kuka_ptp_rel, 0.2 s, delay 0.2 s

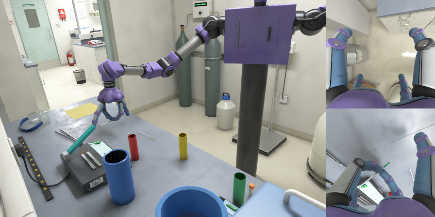R joints 36 41 64 77 -121 -61, 639 -633 71, 14 1 -99, 7 100 2, 0, tips 0 -8 163, 121 0 175, 0 8 163, -135 0 165. L joints 23 117 134 -110 86 -52, 473 416 430, 53 19 -83, 34 -94 0, 195, tips 0 110 179, 110 0 179, 0 -110 179, -110 0 179. Camera 1462 104 587, -81 -42 -40, -43 90 -8

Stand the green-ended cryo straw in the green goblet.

R: PTP_REL {A1 -2.01, A2 1.05, A3 5.35, A4 4.78, A5 4.35, A6 10.56}
L: PTP_REL {A1 0.03, A2 0.06, A3 0.04, A4 0.06, A5 -0.04, A6 0.03}
